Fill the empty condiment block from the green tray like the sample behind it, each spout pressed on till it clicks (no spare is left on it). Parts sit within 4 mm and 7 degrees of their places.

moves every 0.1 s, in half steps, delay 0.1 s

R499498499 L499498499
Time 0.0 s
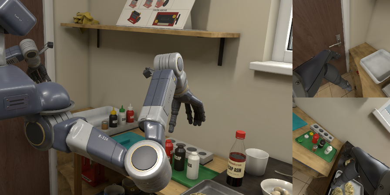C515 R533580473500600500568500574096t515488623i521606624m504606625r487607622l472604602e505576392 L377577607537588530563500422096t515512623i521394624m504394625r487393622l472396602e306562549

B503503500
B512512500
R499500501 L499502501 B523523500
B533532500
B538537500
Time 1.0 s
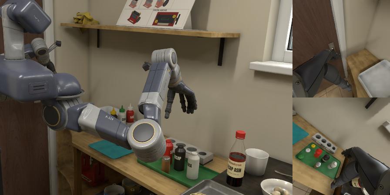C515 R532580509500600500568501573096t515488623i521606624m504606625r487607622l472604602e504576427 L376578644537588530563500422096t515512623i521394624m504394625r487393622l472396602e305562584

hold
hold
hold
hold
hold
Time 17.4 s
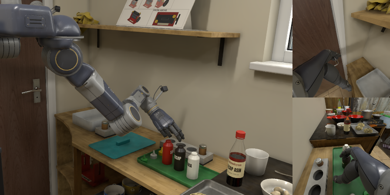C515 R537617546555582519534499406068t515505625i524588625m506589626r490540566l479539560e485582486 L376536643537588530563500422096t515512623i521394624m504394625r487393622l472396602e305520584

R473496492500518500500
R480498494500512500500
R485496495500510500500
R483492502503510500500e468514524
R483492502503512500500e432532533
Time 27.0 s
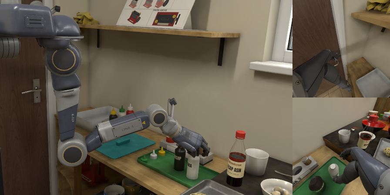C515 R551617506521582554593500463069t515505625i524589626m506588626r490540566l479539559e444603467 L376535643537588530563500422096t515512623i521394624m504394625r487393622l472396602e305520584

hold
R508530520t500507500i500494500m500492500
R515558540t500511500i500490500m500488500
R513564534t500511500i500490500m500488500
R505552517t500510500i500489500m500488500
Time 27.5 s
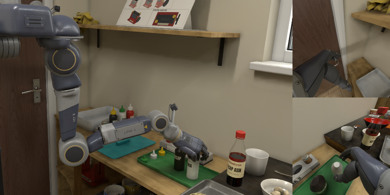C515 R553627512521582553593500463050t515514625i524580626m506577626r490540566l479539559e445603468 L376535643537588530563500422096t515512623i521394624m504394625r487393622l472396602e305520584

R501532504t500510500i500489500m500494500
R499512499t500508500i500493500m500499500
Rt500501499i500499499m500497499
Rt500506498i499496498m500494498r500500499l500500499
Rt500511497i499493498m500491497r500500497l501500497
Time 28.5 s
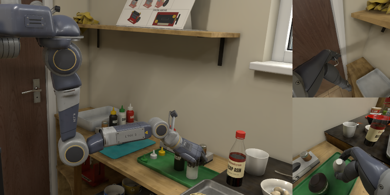C515 R553631513521582553593500463039t515518624i524572625m507572625r490540561l480539555e445603467 L376535643537588530563500422096t515512623i521394624m504394625r487393622l472396602e305520584

R500438497500498500500r500500497l500500498
R501410499500494500500
R501398501500492500500
R499398517500490500500r499501498l500501499
R497412538500490500500e550490516
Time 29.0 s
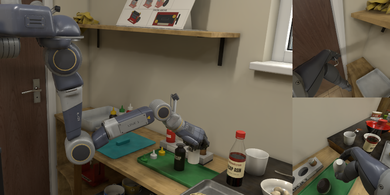C515 R553609514518582554595500468039t514518624i524572625m507572625r490540558l479539553e452601471 L376535643537588530563500422096t515512623i521394624m504394625r487393622l472396602e305520584

R495448568501490501500
R495482589501490501500t502514498m499492498r500501499l500501499
R492506600500488500500
R492516600501488499500
R493520599501490499500r500502499l500501499
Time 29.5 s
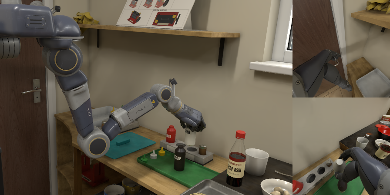C515 R552604536512582555597501477039t515518624i524572625m506572625r490541557l478541551e460599475 L376535643537588530563500422096t515512623i521394624m504394625r487393622l472396602e305520584

R493520599501490499500
R492520597500490500500
R492522597500490500500
R494530593501490499500
R494538582501490499500
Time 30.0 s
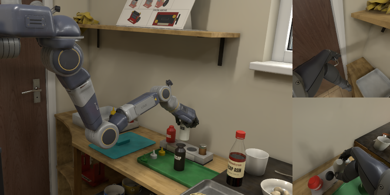C515 R550610563507582557599500487039t515518624i524572625m506572625r490543556l478542550e466595484 L376535643537588530563500422096t515512623i521394624m504394625r487393622l472396602e305520584

R495542554500492500500
R498538527
R500528506
R500514497
R499506496t500515497
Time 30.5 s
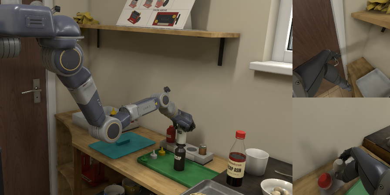C515 R549620574505582557600500491039t515518624i524572625m506572625r490543556l478542550e468592489 L376535643537588530563500422096t515512623i521394624m504394625r487393622l472396602e305520584

R500500497
hold
hold
R500500497499498499500
R500502497
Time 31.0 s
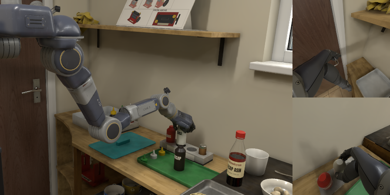C515 R549621574505582557600500491039t514518624i524572625m506572625r490543556l478542550e468592489 L376536643537588530563500422096t515512623i521394624m504394625r487393622l472396602e305520584

R500510497499500499500
R500520497
R499530499
R499530499
R499526496
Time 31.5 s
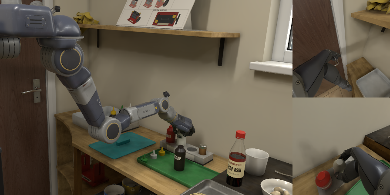C515 R549627575505583556600499492039t514518624i524572625m506572625r490543556l478542550e467593489 L376535643537588530563500422096t515512623i521394624m504394625r487393622l472396602e305520584

R499516496
R500506497
R500500497
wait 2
R499500496t500507499i500497500m500496499
Rt499500500i500499500m500499500
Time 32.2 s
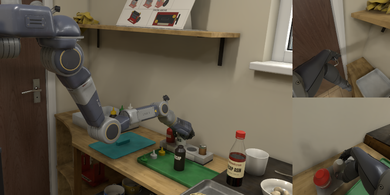C515 R549630575505583556600499492040t514517624i524573625m506572626r490543556l478542550e467593489 L376535643537588530563500422096t515512623i521394624m504394625r487393622l472396602e305520584

Rt500498500i500501500m500501500
R500500497t500498500i500503500m500503500
R500498497t500497500i500504500m500504500
R500492497t500493500i500509500m500510500r500499502l500499501
R499478490t500489500i500513500m500514500r500497503l501498505
R498466477t501492500m500511500r500498506l500499504
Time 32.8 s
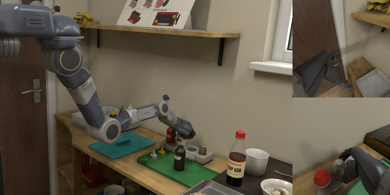C515 R549629574505583556600499492054t514511624i524580626m506580626r490542557l478541551e467593489 L376536643537588530563500422096t515512623i521394624m504394625r487393622l472396602e305520584

R495460447500494500500r500499504l501498504
R492460418501488501500l501499504
R491470399501486501500r500500502l501499504
R491478394501484501500r500500502l500501503
R491484391501482501500r500500502l500500502
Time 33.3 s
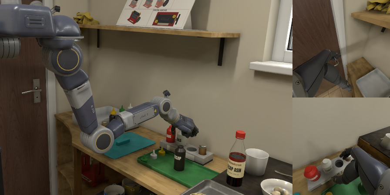C515 R547619553499582557600500501069t515505624i524588625m506588626r490540563l479539558e460599477 L376535643537588530563500422096t515512623i521394624m504394625r487393622l472396602e305520584

R493486392501480501500r500500502
R491488394500482500500r500500502
R490488398500482500500r500500502
R493494416501486501500
R497500440501490501500
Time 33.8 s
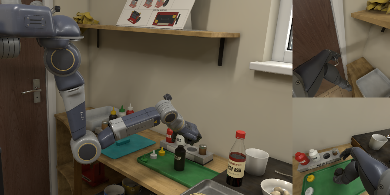C515 R544616526490582557599500517069t515505624i524588625m506588626r490540566l479539559e454601468 L376535643537588530563500422096t515512623i521394624m504394625r487393622l472396602e305520584

R497506465500494500500
R498508483
hold
R500500497
hold
hold
